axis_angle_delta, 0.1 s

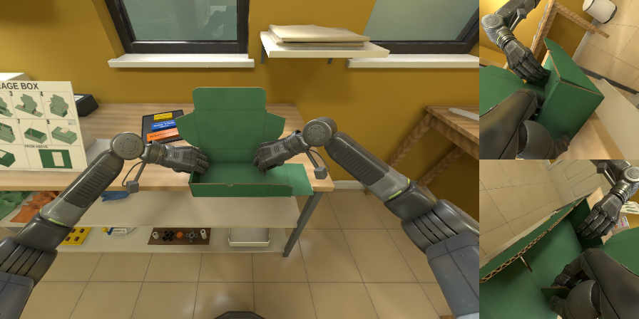R 574 -86 833, 39 7 -92, -17 99 1, 3, tips 13 36 123, 20 55 126, 3 53 125, -12 52 122, -26 51 108. L 563 148 827, 42 -18 -89, 8 98 -16, 12, tips 15 -37 123, 21 -64 125, 4 -65 124, -13 -66 121, -27 -67 110. Base. Head 0 35. Camera 159 1 1276, 72 0 -69, 0 -100 0

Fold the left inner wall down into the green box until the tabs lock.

right position: -0.6 0.0 3.3; rotation: 0.23 0.92 -0.30 0.1; gripper: 2.2; thumb: 0.1 -1.2 0.1; index: 0.0 1.2 0.0; middle: 0.0 1.3 0.0; ring: 0.0 1.6 0.1; little: -0.1 1.5 0.1
left position: -0.2 -0.6 -0.1; rotation: 0.40 0.91 0.07 10.8; gripper: 3.3; thumb: 0.0 1.6 0.1; index: 0.0 -1.2 0.1; middle: 0.0 -1.2 0.1; ring: 0.0 -1.0 0.1; little: 0.0 -1.0 0.0
base: 0.0 0.0 0.0
